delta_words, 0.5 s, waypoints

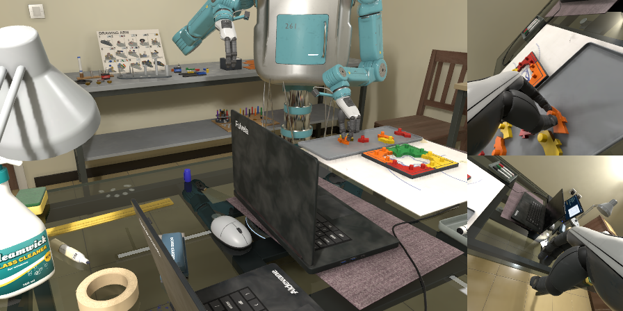R -13 179 1293, 0 100 0, 9 0 -100, 31, tips 15 24 124, 24 70 125, 6 70 125. L 397 437 1274, 0 100 0, -45 0 89, 2, tips 15 -34 125, 16 -57 126, 7 -43 71. Base. Camera 469, 0 37 93, 100 1 0

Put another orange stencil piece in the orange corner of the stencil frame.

R right 0 open 1t500500500i500500500m500500500 L right 14 up 32 near 18 cw 9 close 2t500497499i500503499m500500500 B500500500
